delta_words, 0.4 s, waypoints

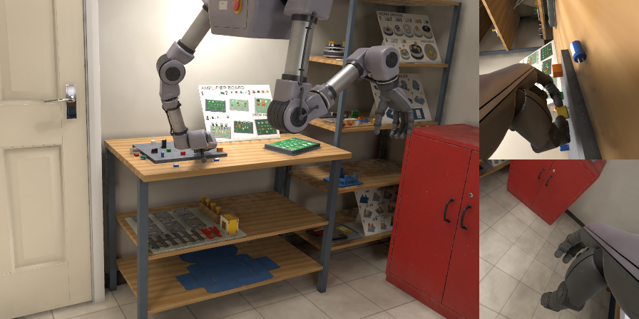R 457 281 1388, -15 98 -15, 85 21 49, 60, tips 15 9 125, 24 84 126, 5 84 125, -14 85 122, -36 84 110. L -138 535 2013, -46 52 72, -77 18 -62, 6, tips 16 -31 109, 22 -59 110, 5 -44 67, -12 -41 60, -27 -39 54. Base. Camera 564, 2 27 96, 100 -6 0

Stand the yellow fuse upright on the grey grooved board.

R away 1 tipaway 0 open 1t500500500i500500500m500499500r500501500l500500500 L down 2 tipaway 0 close 6t501497499i500503498m500500500r500500499l500501500 B499500500
